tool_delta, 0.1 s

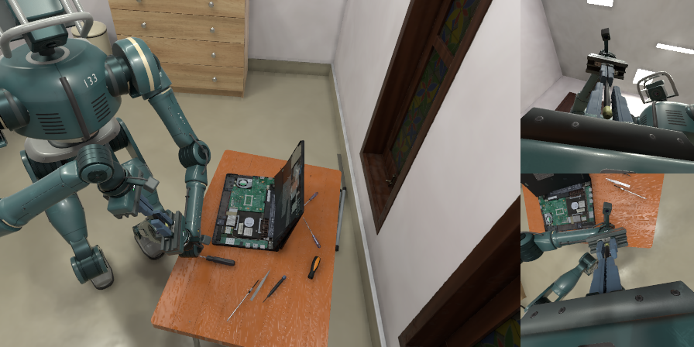R -241 696 550, 27 94 21, 6 21 -98, 1. L -226 746 562, -28 -94 -20, -7 -19 98, 16. Base. Camera 1069, 4 71 70, 100 -5 0

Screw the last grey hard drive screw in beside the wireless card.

R500500500500500500499 L501500510 B500500500
